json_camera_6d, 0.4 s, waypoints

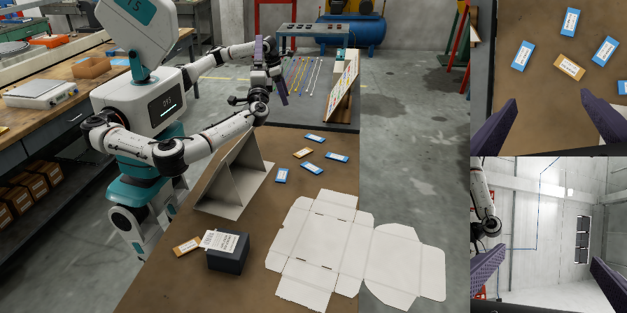R 85 -349 1173, 7 -85 52, -9 -53 -85, 128. L 235 -271 1588, 37 81 45, -15 53 -83, 96. Base. Camera 1700, -5 -84 -54
{"right": {"position": [0.085, -0.349, 1.173], "rotation": [-0.994, -0.010, 0.109, -0.088, -0.525, -0.846], "gripper": 0.128}, "left": {"position": [0.235, -0.271, 1.588], "rotation": [0.918, -0.236, -0.318, -0.153, 0.531, -0.834], "gripper": 0.096}, "base": [0.000, 0.000, 0.000]}

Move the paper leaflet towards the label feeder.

{"right": {"position": [0.045, -0.298, 1.224], "rotation": [-0.879, 0.457, 0.134, -0.448, -0.698, -0.559], "gripper": 0.128}, "left": {"position": [0.235, -0.271, 1.588], "rotation": [0.918, -0.237, -0.319, -0.153, 0.531, -0.834], "gripper": 0.096}, "base": [0.000, 0.000, 0.000]}
